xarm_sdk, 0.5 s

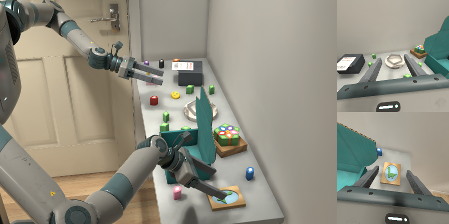R 745 -150 862, 76 12 -64, 16 -99 0, 99. L 582 382 942, 95 -9 -31, -6 -99 12, 80. Base. Camera 561 -1092 1777, 3 83 -56, 100 -4 0
right.set_servo_cartesian([745.1, -150.2, 862.1, 179.6, -50.2, 9.5])
right.set_gripper_position(657)
left.set_servo_cartesian([582.2, 381.8, 942.2, 158.7, -70.7, 17.0])
left.set_gripper_position(528)
base.move(0.0, 0.0, 0.0)

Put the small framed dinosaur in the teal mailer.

right.set_servo_cartesian([749.3, -145.2, 857.8, 179.8, -50.1, 9.5])
left.set_servo_cartesian([582.5, 463.6, 897.8, 176.4, -56.7, 20.8])
base.move(0.0, 0.2, 0.0)
